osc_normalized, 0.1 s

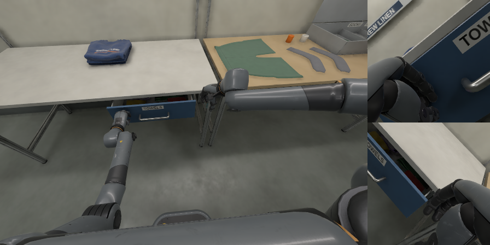R 585 -161 905, 1 0 -100, 95 30 1, 44, tips 17 16 124, 26 77 124, 6 77 124, -15 77 121. L 694 286 717, 63 1 -78, -78 -3 -63, 8, tips 16 -35 124, 25 -59 124, 6 -60 125, -14 -60 121. Base. Head -5 52. Camera 125 -7 1369, 61 -5 -79, -9 -100 0

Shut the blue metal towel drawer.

[0.000, 0.000, 0.000, 0.000, 0.000, 0.000, 0.09, 0.000, 0.000, 0.000, 0.000, 0.000, 0.000, 0.000, 0.000, 0.000, 0.000, 0.000, 0.000, 0.032, 0.003, -0.003, 0.000, 0.000, 0.000, 0.79, 0.000, 0.000, 0.000, 0.000, 0.000, 0.000, 0.000, 0.000, 0.000, 0.000, 0.000, 0.000, 0.000, 0.000, 0.000, 0.000, 0.000]
